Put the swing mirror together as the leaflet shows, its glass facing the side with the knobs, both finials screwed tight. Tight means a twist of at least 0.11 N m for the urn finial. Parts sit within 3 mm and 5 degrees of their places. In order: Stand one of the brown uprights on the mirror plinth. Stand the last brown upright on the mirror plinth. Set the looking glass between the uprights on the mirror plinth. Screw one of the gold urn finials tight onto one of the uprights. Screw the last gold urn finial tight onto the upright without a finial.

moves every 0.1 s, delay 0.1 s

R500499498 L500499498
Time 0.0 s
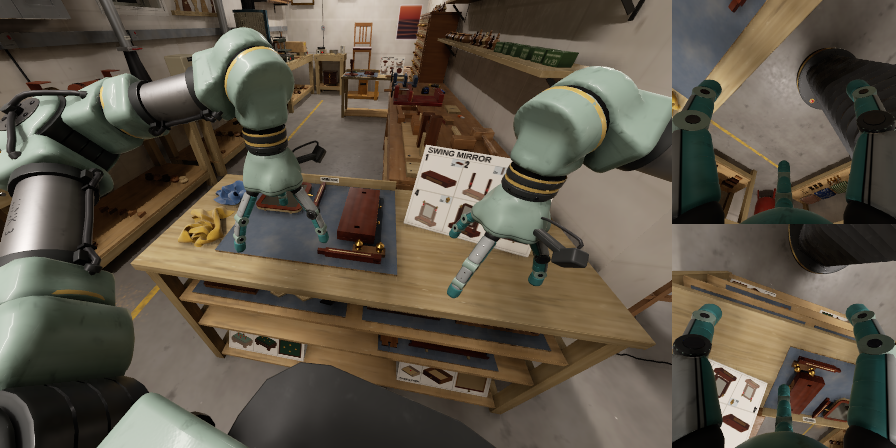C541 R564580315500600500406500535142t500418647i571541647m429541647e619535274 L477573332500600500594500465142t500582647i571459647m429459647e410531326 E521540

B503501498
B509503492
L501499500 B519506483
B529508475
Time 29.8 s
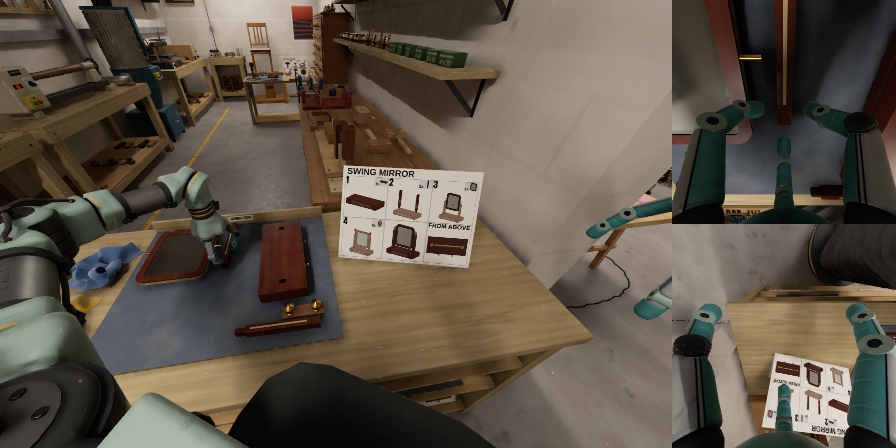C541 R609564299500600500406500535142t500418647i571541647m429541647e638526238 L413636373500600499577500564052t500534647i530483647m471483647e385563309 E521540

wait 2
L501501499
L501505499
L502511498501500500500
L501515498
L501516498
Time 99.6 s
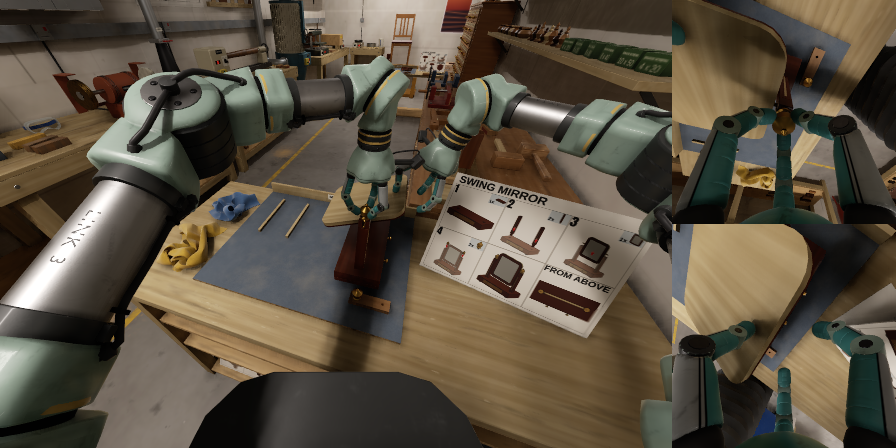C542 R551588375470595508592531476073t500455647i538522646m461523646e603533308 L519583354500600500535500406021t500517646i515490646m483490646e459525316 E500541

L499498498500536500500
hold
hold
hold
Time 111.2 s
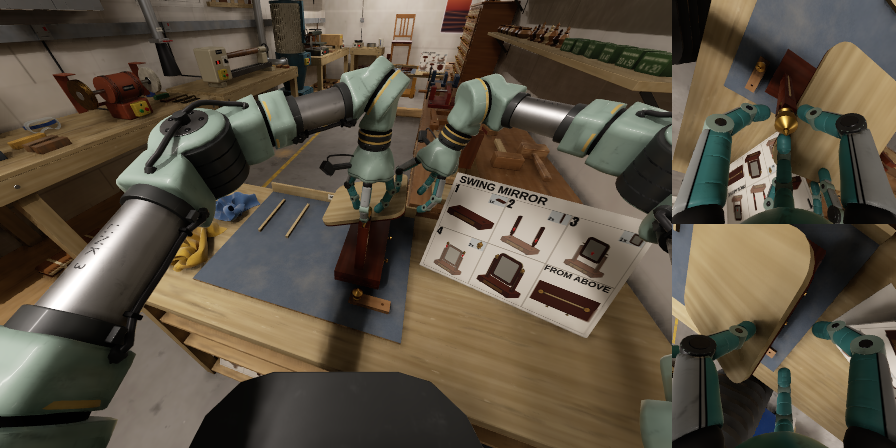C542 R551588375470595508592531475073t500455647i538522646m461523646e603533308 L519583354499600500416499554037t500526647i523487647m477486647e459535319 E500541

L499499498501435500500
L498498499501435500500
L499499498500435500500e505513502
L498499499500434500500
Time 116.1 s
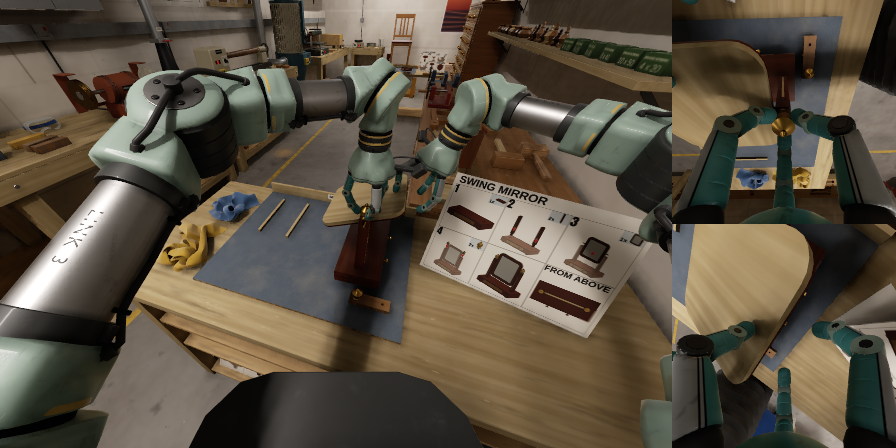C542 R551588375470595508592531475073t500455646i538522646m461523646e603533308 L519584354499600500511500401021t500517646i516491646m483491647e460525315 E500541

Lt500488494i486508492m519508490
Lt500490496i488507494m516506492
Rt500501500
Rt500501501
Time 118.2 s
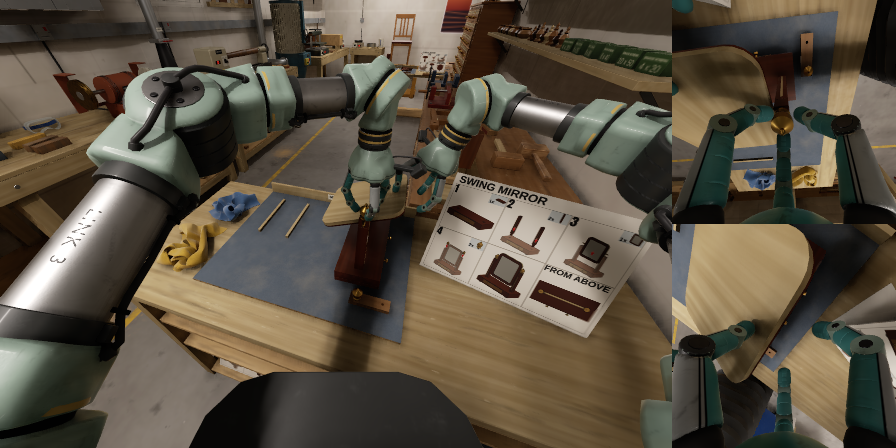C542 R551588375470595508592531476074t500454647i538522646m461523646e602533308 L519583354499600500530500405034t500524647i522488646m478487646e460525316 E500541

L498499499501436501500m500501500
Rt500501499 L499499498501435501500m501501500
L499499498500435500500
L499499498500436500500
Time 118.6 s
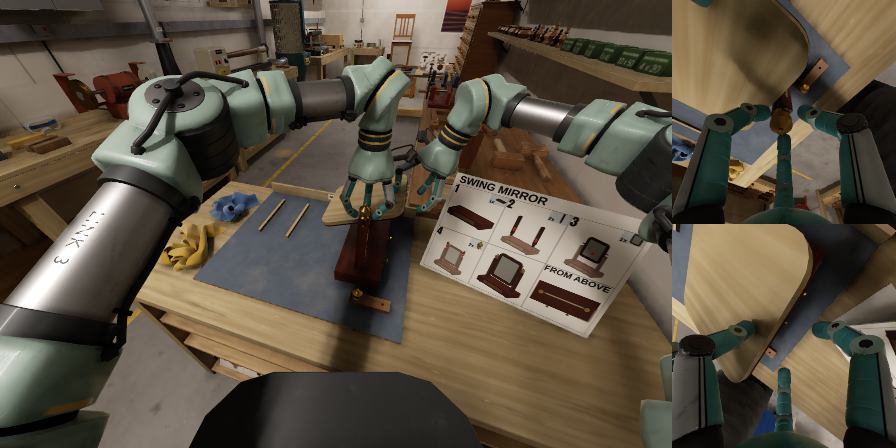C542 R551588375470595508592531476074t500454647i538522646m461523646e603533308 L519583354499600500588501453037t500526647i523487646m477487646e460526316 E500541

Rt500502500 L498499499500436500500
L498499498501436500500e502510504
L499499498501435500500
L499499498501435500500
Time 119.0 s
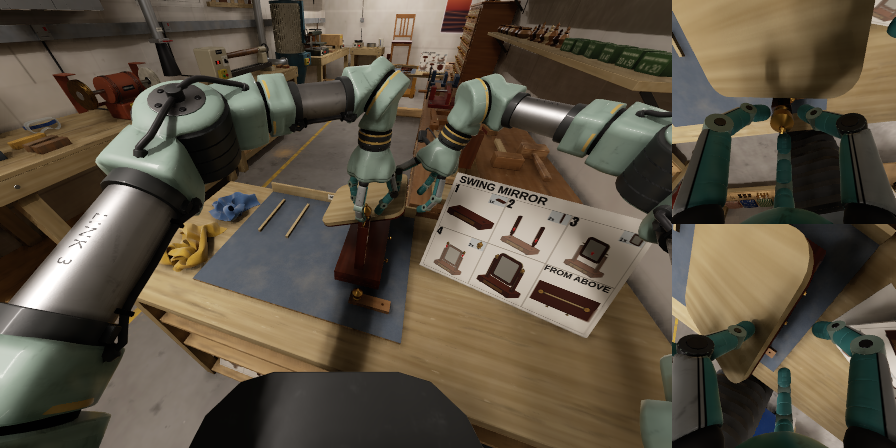C542 R551588375470595508592531475073t500455647i538522646m461523646e603533308 L519583354499600500596501528037t500526647i523487646m477487646e459528317 E500541

L499498499500436500500
L498498498500436501500
L499499498500436501500
L499499498501436501500
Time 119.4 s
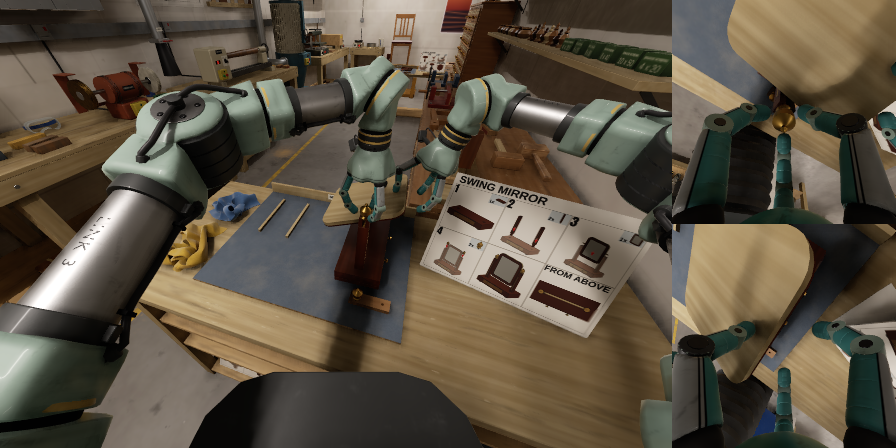C542 R551588375470595508592531476073t500455647i538522646m461523646e603533308 L519583354499600500557501582037t500526647i523487646m477487646e459530317 E500541

L499499498501436500500
Rt500501500 L499499499501435500500
L498499499500435500500e503512503
L498499499500439500500
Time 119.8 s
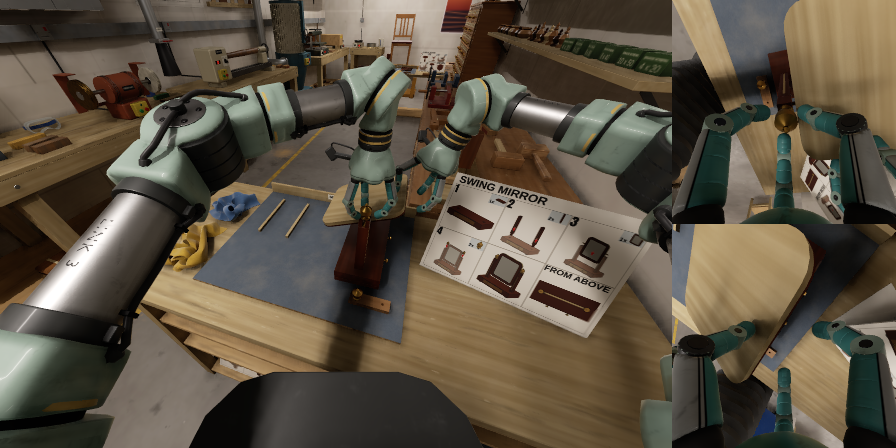C542 R551588375470595508592531475073t500455647i538522646m461523646e603533308 L519583354499600500474500596037t500526647i523487646m477487646e459532318 E500541

L499499498500457500500
hold
hold
hold
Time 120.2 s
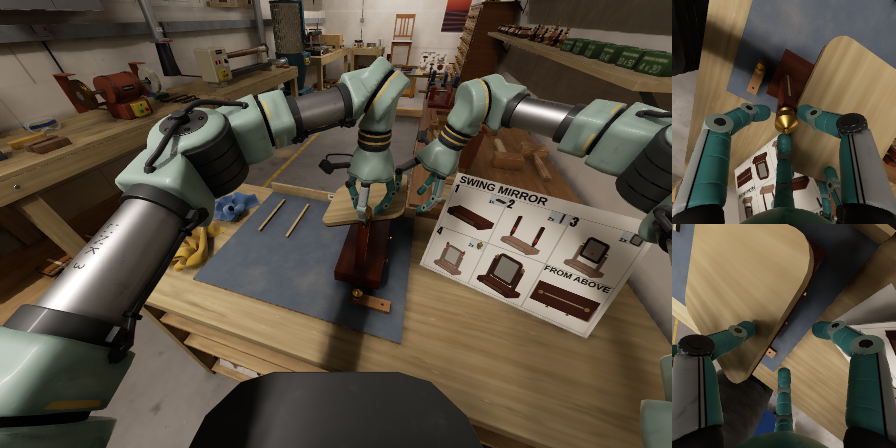C542 R551588375470595508592531475073t500455647i538522646m461523646e603533308 L519583354499600500432500574037t500526647i523487646m477487646e459534319 E500541

hold
hold
hold
L499500499
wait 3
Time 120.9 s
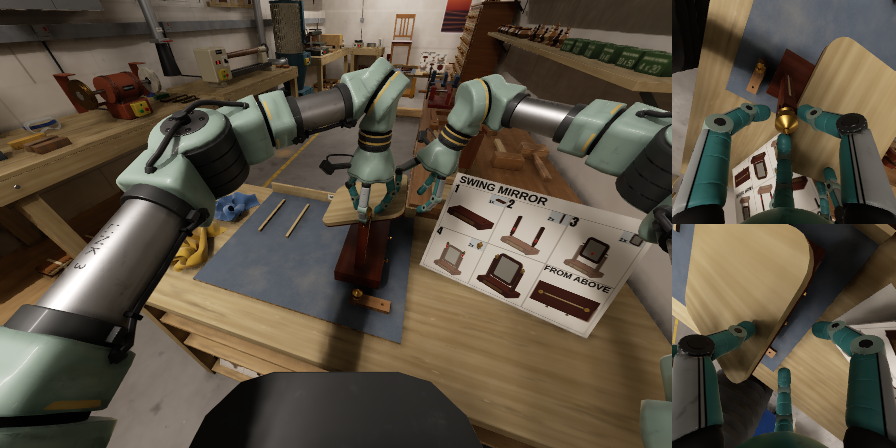C542 R551588375470595508592531475073t500455647i538522646m461523646e603533308 L519584354499600500432500574037t500526647i523487646m477487646e459534319 E500541

L498499498500501500500t500495500i497502500m503502500
L498499498500502500500t500494500m504502500
L498499498500504500500t500494500i496502500m504502500
L499498499500508500500t500494499i496502500m504502500
L499498499500523500500t500499499i496502500m504502500
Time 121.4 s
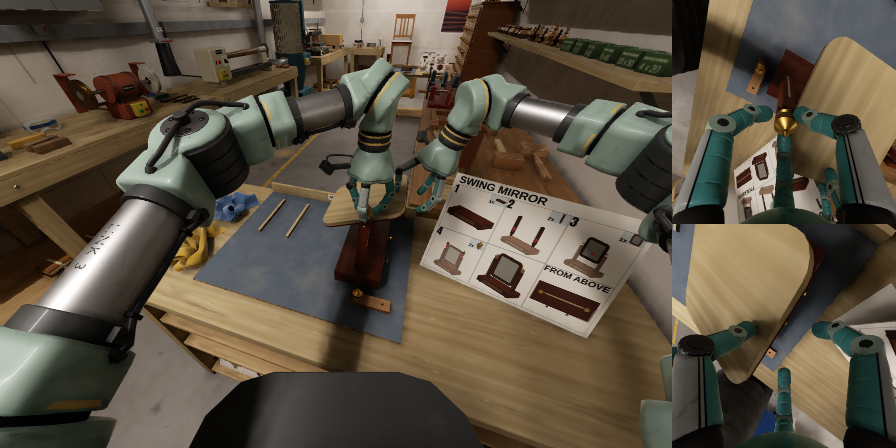C542 R551588375470595508592531475073t500455647i538522646m461523646e603533308 L519584354499600500434500575029t500521647i520488646m480489646e459534319 E500541

L499499498500540499500i496502500m500500501
Rt500500501 L499499498500552499500t500501500i496502500m499500500
Rt500500501 L499499498500556499500i496503500
Rt500500499 L499498498500556500500t500499500i500501500m503501499
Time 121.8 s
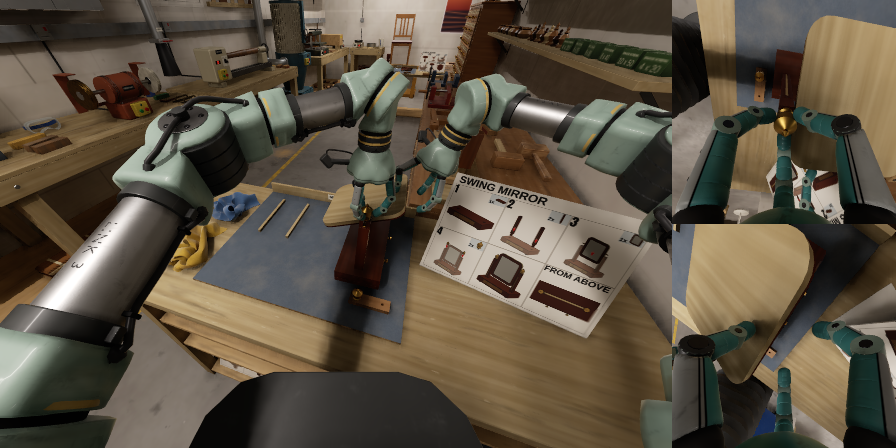C542 R551588375470595508592531475073t500455647i538522646m461523646e603533308 L519584354499600500468500595025t500521647i516490647m481489647e459533318 E500541

Rt500500499 L499499498500556500500t500492497i494505496m510506496
L499498499500556499500t500487494i487509492m517509492
L499498499500557499500t500486493i485509491m516509491
Rt500501500 L499498498500557499500t500488495i487508493m513508493
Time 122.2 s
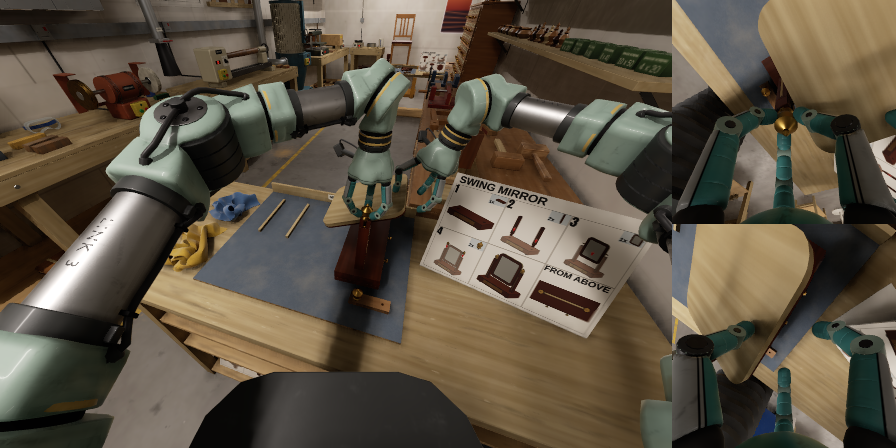C542 R551588375470595508592531476074t500454646i538522646m461523646e603533308 L519584354499600500542501591021t500520646i515491646m484491646e459530317 E500541

L499498498500554499500t500490496i488507494m511508494
L499498498500538500500t500488495i487509492m513509493
Lt500489495i489508493m511508494
L499498498500506500500
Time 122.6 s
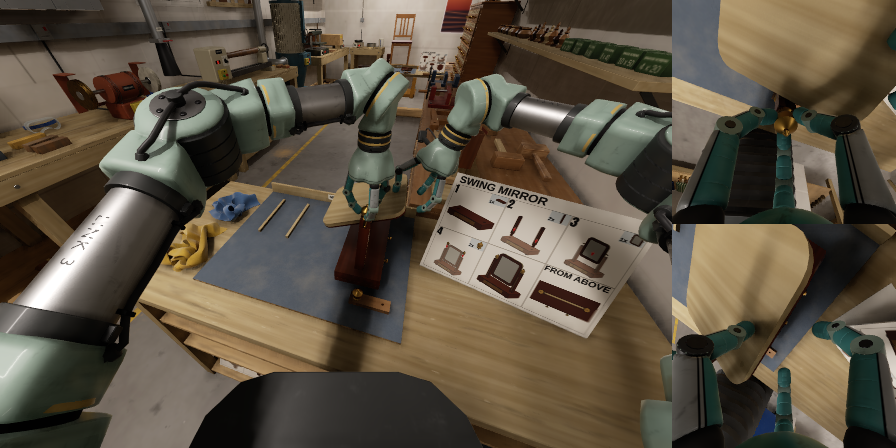C542 R551588375470595508592531476074t500455646i538522646m461523646e603533308 L519584355499600500585501553021t500520646i514491646m484491646e460528317 E500541

Lt500488495i487508493m513509493
Rt500502500 Lt500486493i485510491m515510491
L499498497500501500500t500489495i488508493m512508493
L499498498500507500500i489507494m511508494
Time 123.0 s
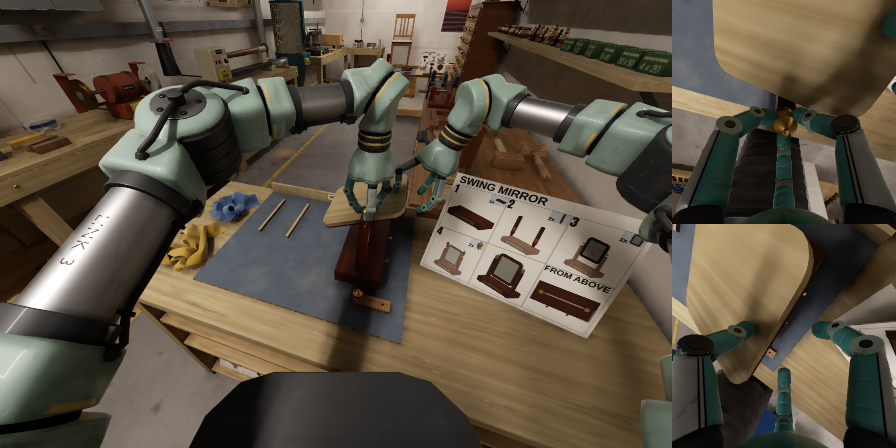C542 R551588375470595508592531476073t500455646i538522646m461523646e603533308 L519584354499600499586501551021t500520646i515491646m484491646e460528317 E500541

L499498498500513499500
L499498498500518499500i489508494e503504501
L499498498500520499500i488508493m512508494
Rt500501500 L499498497500521500500t500487494i486509492m514510492
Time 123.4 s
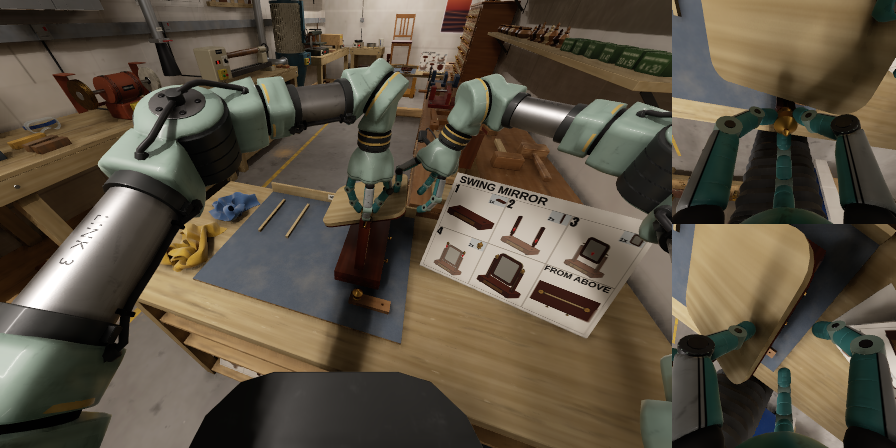C542 R551588375470595508592531476073t500455646i538522646m461523646e603533308 L519584354499600499594501535021t500520646i515491646m484491646e459528317 E500541

L500498498500521500500t500486493i484510490m515511491
Rt500500501 L500498498500521500500t500487494i486509492m514510492
L499498498500520499500t500489495i488509493m512509493
L499498497500520499500t500487494i486510492m514510492
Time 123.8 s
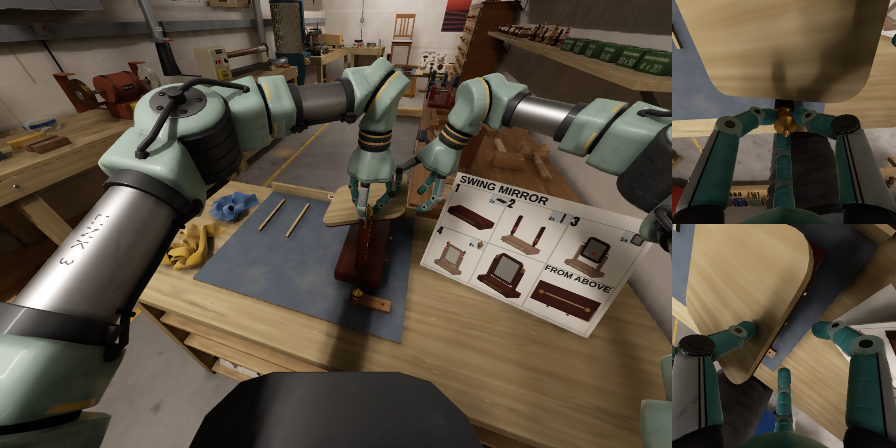C542 R551588375470595508592531476073t500455647i538522646m461523646e603533308 L519584354499600499599501510021t500520646i514491646m484491646e460528316 E500541

L499498497500520499500t500486494i485511491m515511491
L500498498500521500500t500485493i484511490m516511490
L500498498500521500500
Rt500501499 L500498498500521500500
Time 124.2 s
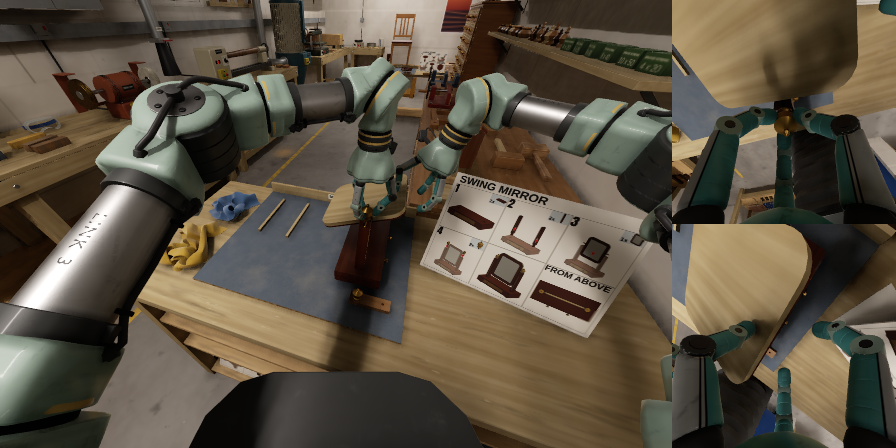C542 R551588375470595508592531476073t500455647i538522646m461523646e603533308 L519584354499600499599501485021t500520646i514491646m484491646e460527316 E500541

L499498498500521499500
L499498498500521499500
L499498498500521499500
L499497497500520500500
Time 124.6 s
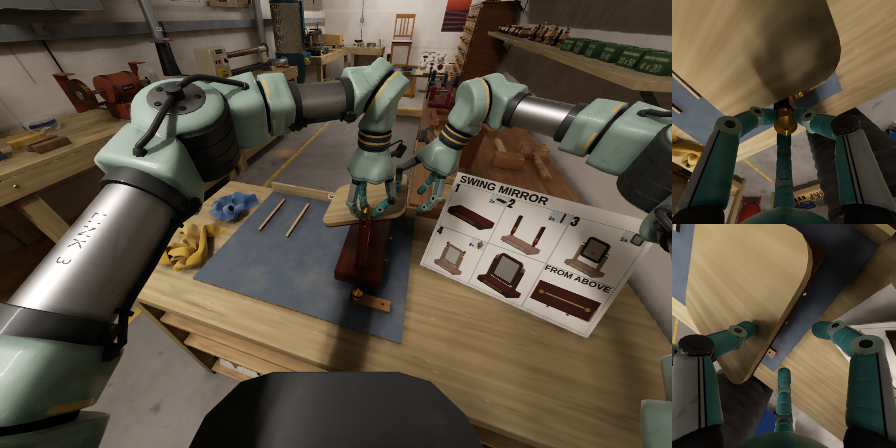C542 R551588375470595508592531476073t500455646i538522646m461523646e603533308 L519584355499600499592500461021t500520646i514491646m484491646e460526316 E500541

L499497497500520500500
L499498498500520500500t500486493i486510491m514511492
L499498498499521499500t500485493i484512490m516512491
L499498498499521499500
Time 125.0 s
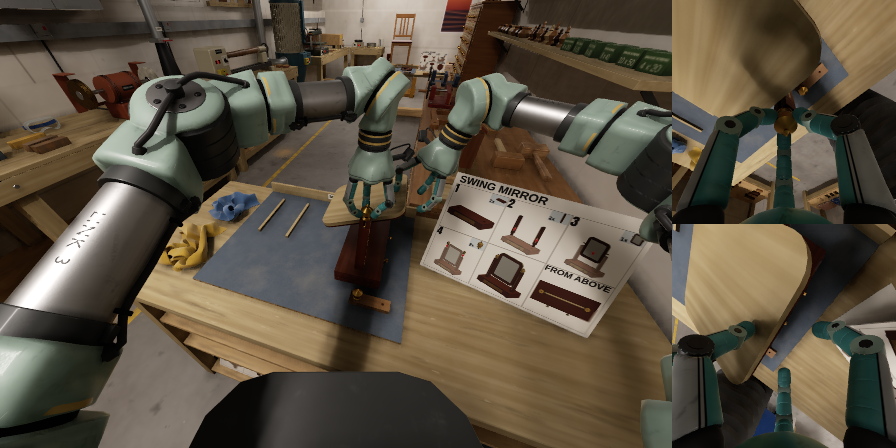C542 R551588375470595508592531476073t500455646i538522646m461523646e603533307 L519584354499600499580500440021t500520646i514491646m484491646e460526316 E500541

L499498498500521500500t500487494i487510492m513510493
L499498498500520500500t500485493i485511491m515511491
L499498498500519500500m516511490
L499498498500513499500i485512490
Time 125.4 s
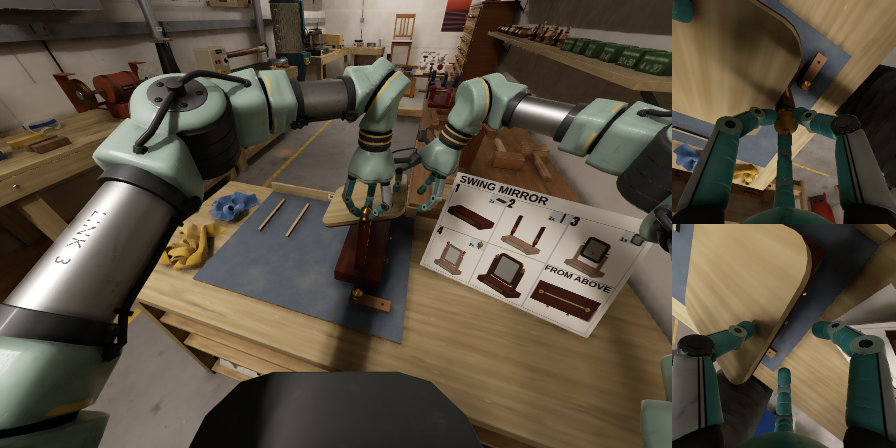C542 R551588375470595508592531476073t500455646i538522646m461523646e603533308 L519584354499600499563500422021t500520646i514491646m483492646e461525316 E500541

L499498498500507499500
hold
hold
Li487513491m518510491
hold
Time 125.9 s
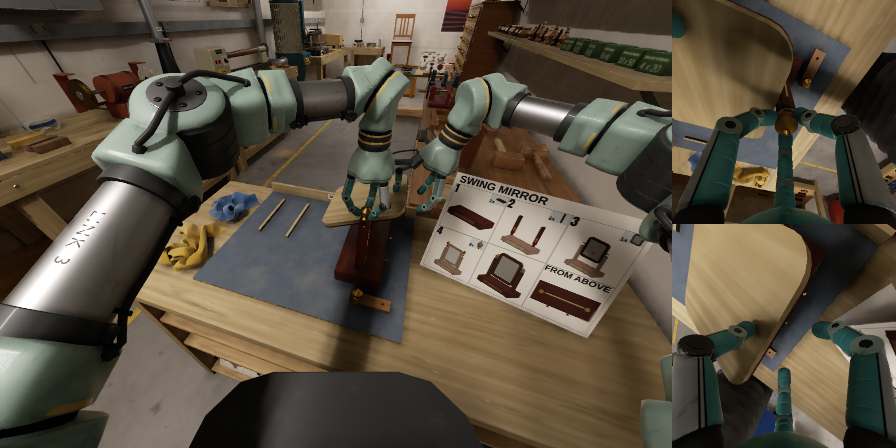C542 R551588375470595508592531476073t500455646i538522646m461523646e603533308 L519584355499600499558500418021t500520646i513491645m483492646e460525316 E500541

hold
L499498497500507500500
L499498498500514500500
L499498498500520500500
L499498498500521499500
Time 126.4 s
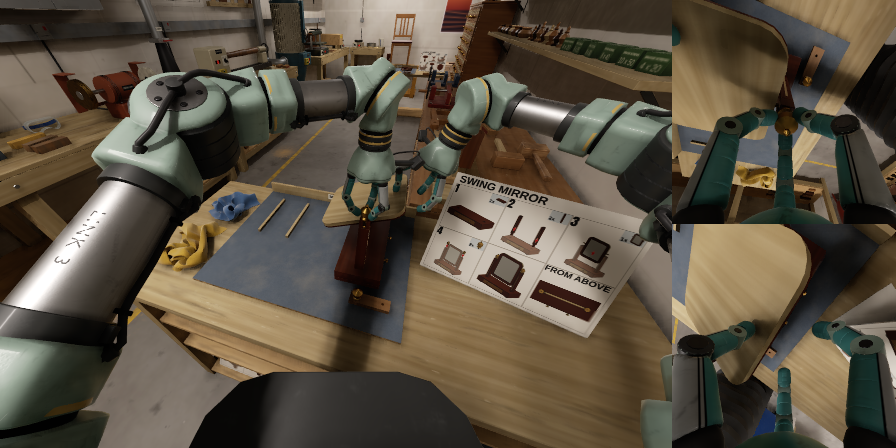C542 R551588375470595508592531476073t500455646i538522646m461523646e603533308 L519584354499600499547500412021t500520646i513491645m483492646e461525315 E500541

L499498498500521499500i488514491m519509490
L498498498500521499500
L498498498500521500500
L498498497500520500500
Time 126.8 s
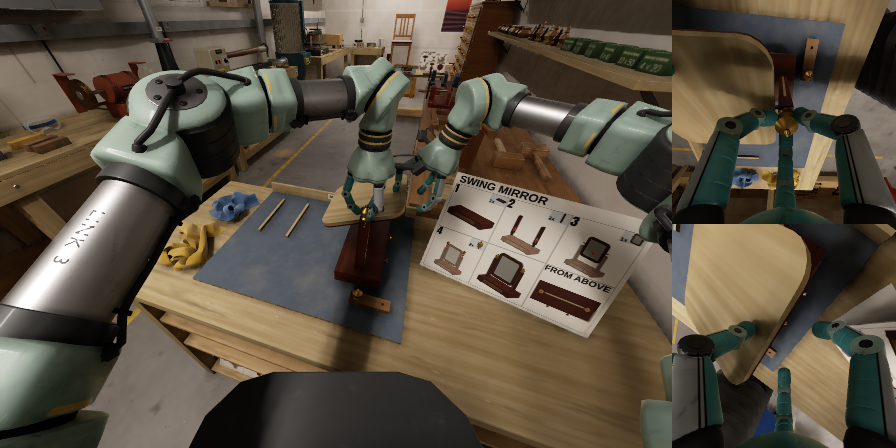C542 R551588375470595508592531476073t500455646i538522646m461523646e603533308 L519584354499600499524499403021t500520646i513491645m482493646e460525315 E500541

Rt500500501 L499498497500516500500
L499498497500512499500t500484492i491516492m521507490
L499498498500509499500
Rt500501500 L498498498500508499500
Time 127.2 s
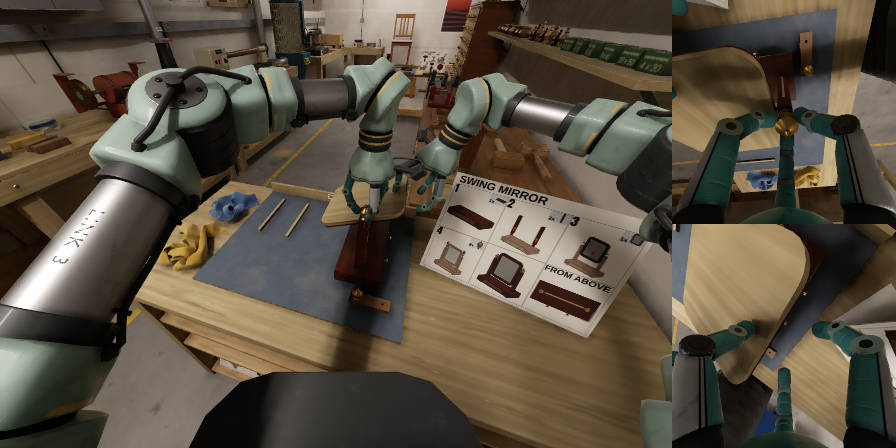C542 R551588375470595508592531476074t500455647i538522646m461523646e602533308 L519584354499600499509499400021t500520646i511490645m481494646e460524315 E500541

L498498498500508500500i492519491m521505490
L498498498500508500500
L499498498500512500500i491520491m520503491
Rt500501499 L499498498500516500500i491521490
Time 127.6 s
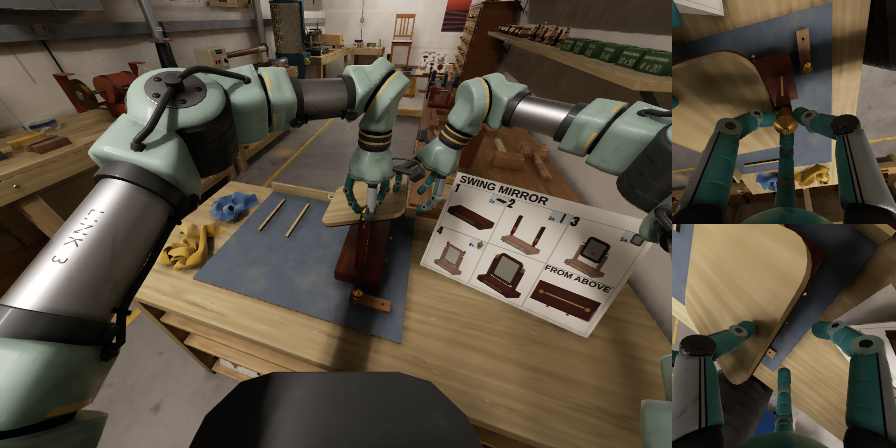C542 R551588375470595508592531476073t500455647i538522646m461523646e603533308 L519584354499600499498499400021t500520646i512489646m483494646e460524315 E500541

L499498498500520500500
L499498497500520499500i491522490m520501491
L499498498500515499500
hold
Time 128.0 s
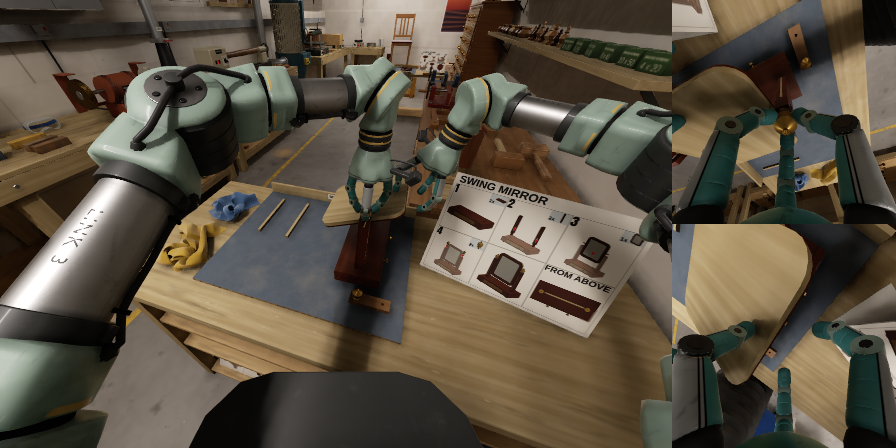C542 R551588375470595508592531475073t500455646i538522646m461523646e602533308 L519584354499600500479499402021t500520646i514491646m482495646e461524315 E500541

Lm522500490
L499499498500499500500
Lm523499490
hold
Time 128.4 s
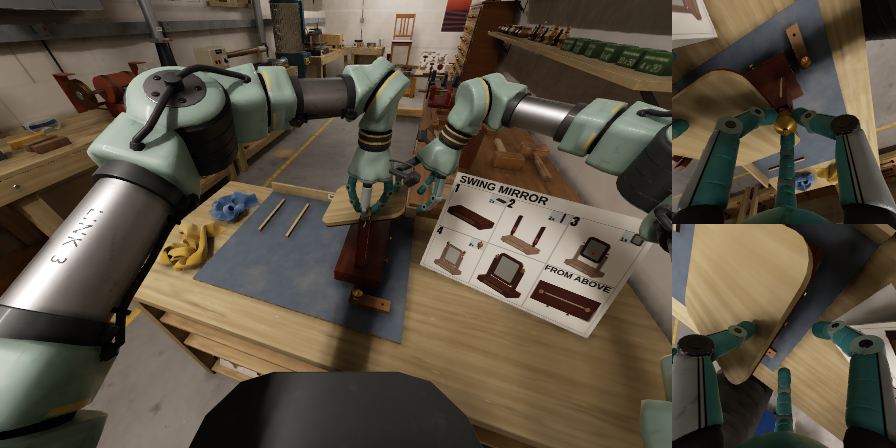C542 R551588375470595508592531475073t500455646i538522646m461523646e603533308 L519584355499600500477499403021t500519646i514491646m482495646e461524315 E500541

Lm524498490
hold
Lt500492496i492509495m513500495
L499498498t500499500i499501500m501500500
Lt500501500i501500500m499500500
L498498498t500503500i503500500m498499500
Rt500500501 Lt500504500i504499500m498498500
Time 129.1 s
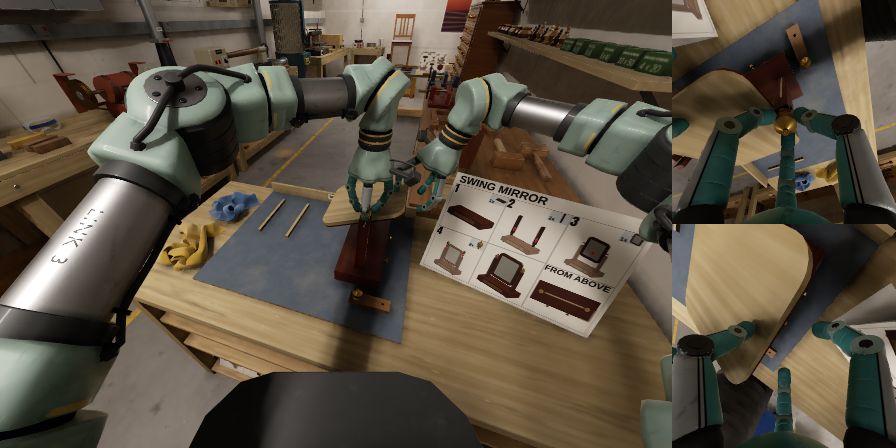C542 R551588375470595508592531475073t500455646i538522646m461523646e603533308 L519583355499600499477499403025t500521646i516490647m479494647e461524315 E500541

Lt500507500i509496500m494494500
Lt500507500i509495500m494493500
Lt500505500m496494500
Lm498496500
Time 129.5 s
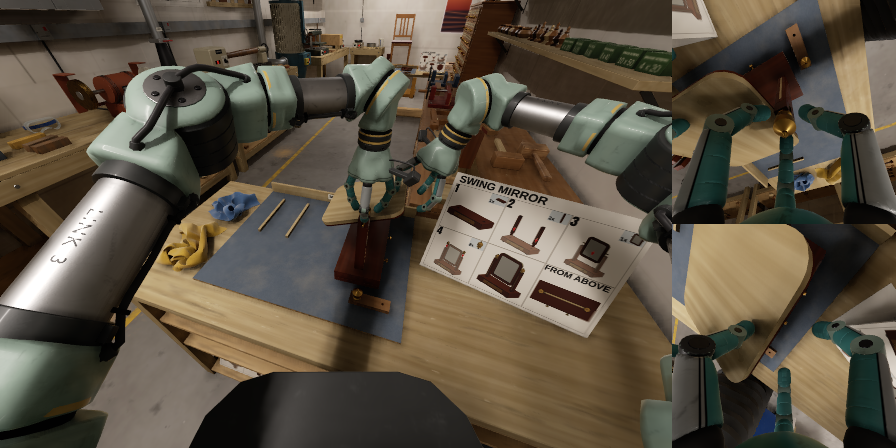C542 R551588375470595508592531475074t500454647i538522646m461523646e602533308 L519583355499600499476499403040t500528646i524486647m474489647e460524315 E500541

hold
Rt500501499 L499496498i501500500
R498497499 L499491498m500499500
R496495499t500502499 L499482497
R493491500 L498472496
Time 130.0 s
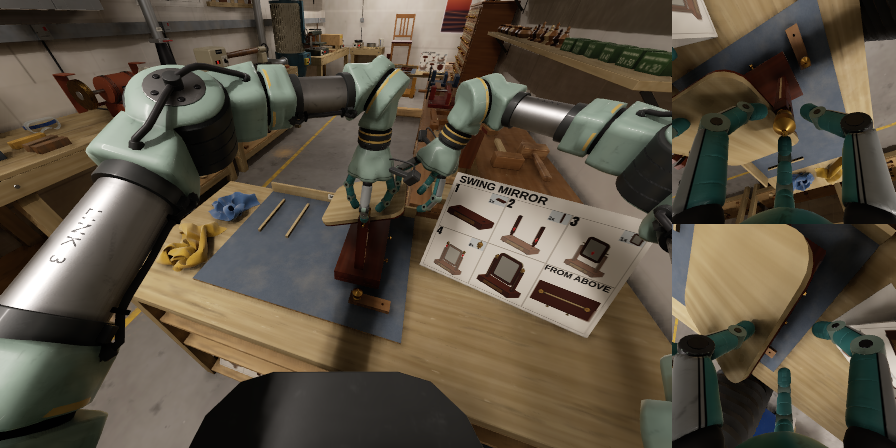C542 R551587375470595508592531475074t500454646i538522646m461523646e602533308 L519582355499600499476499403044t500530646i526485647m473485647e461522315 E500541

R489488501 L497461493
R486485502 L496452489
R483485502 L491449486500498500500
R482486503 L482453484500494500500
